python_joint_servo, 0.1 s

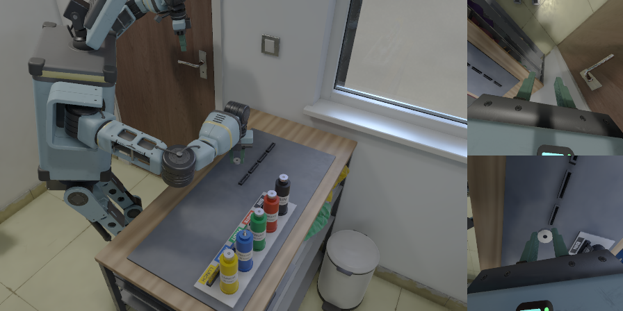R joints 87 42 -75 92 -103 93 -27, 510 -244 119, 1 0 -100, 97 -26 1, 27. L joints 123 56 -81 113 107 -105 51, 404 267 358, 8 -1 -100, 17 99 0, 39. Torso joints 492. Base. Camera 242 -1277 1025, 18 75 -64, 97 -24 0
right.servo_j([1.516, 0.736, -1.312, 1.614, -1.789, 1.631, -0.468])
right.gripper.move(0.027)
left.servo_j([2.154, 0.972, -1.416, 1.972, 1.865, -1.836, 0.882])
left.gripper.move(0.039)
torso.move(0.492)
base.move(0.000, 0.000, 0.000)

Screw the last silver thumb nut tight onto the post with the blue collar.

right.servo_j([1.529, 0.859, -1.290, 1.660, -1.750, 1.644, -0.665])
right.gripper.move(0.021)
